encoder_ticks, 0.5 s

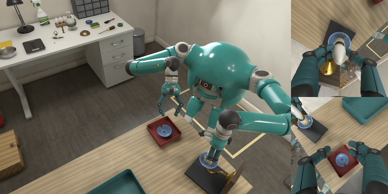R joints 98 55 -34 125 71 -96 140, 507 -59 232, 51 34 -79, 54 -84 0, 45, tips 0 -32 145, 12 31 147, -12 31 147. L joints 120 65 -70 89 -78 100 -113, 554 192 188, 0 0 -100, -97 -25 0, 25, tips 0 22 145, 12 -20 146, -12 -21 146. Torso joints 372. Base. Camera 1078 207 968, -57 -41 -71, -59 80 1
3159,2675,1664,3471,2859,951,3637,45,0,-32,145,12,31,147,-12,31,147,3408,2789,1247,3064,1159,3183,766,25,0,22,145,12,-20,146,-12,-21,146,372,0,0,2048

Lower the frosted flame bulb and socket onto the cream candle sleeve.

3158,2677,1659,3472,2858,956,3638,45,0,-31,145,12,31,147,-12,31,147,3389,2783,1271,3063,1146,3197,167,11,0,6,140,12,-7,142,-12,-9,142,373,0,0,2048
